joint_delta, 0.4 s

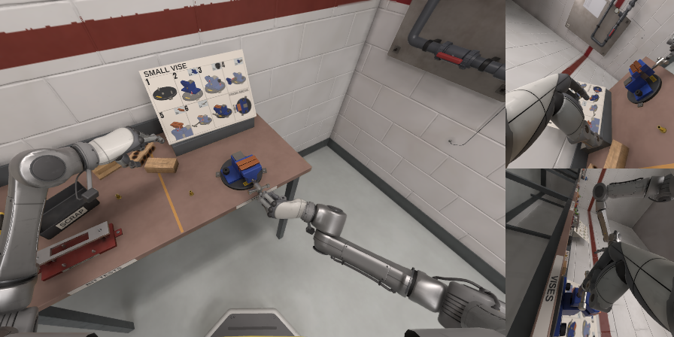R joints 12 38 -54 96 -12 29 -25, 527 -36 55, 79 58 -17, -50 79 35, 0, tips 22 48 87, 19 52 134, 7 47 80, -11 44 72. L joints 5 36 16 116 -110 63 137, 561 297 224, 54 -12 -83, -57 67 -47, 55, tips 11 -2 134, 17 -100 135, 6 -47 80, -11 -43 71. Torso joints 729. Base. Camera 131 0 660, 65 -1 -76, -1 -100 0

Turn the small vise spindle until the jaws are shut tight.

R518457490433505521482500t500499500i500500500r500499500 L500500500500500500500501t500500500m500500500r500500500 B500500500
